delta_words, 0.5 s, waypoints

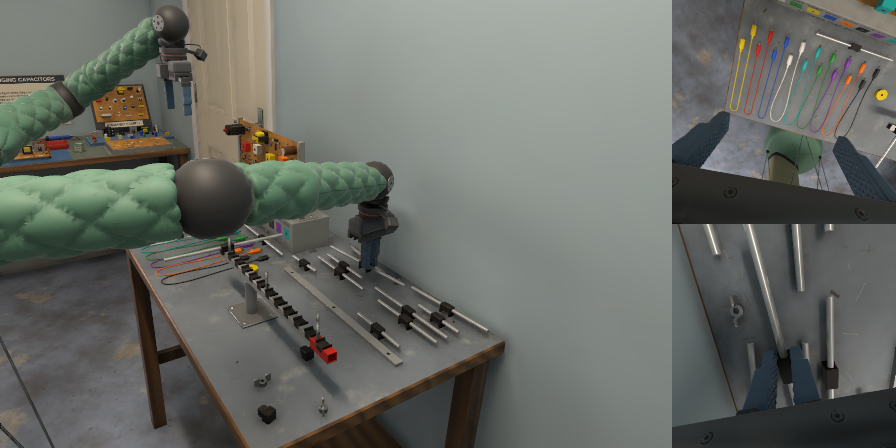R 97 527 1057, 0 100 0, -77 0 -64, 15. L -416 209 1317, 0 100 0, 61 0 -79, 110. Camera 577, 1 38 93, 100 -3 0

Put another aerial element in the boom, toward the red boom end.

R left 78 up 67 near 58 ccw 32 close 15 L left 1 up 1 near 1 tipaway 0
